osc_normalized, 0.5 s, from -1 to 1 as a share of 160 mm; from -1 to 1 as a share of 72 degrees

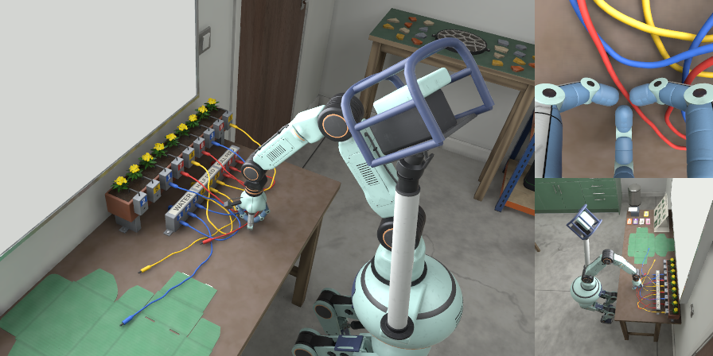R 429 15 -1, 0 0 -100, 36 -93 0, 13, tips 0 -14 132, 13 8 132, -12 7 132. Base. Camera -55 1090 1228, 29 -70 -65, -89 -44 8

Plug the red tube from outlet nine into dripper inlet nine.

[0.000, 0.000, 0.000, 0.000, 0.000, 0.000, 1.00, 0.000, 0.038, 0.000, -0.030, -0.022, 0.002, 0.027, -0.014, -0.001, 0.000, 0.000, 0.000]
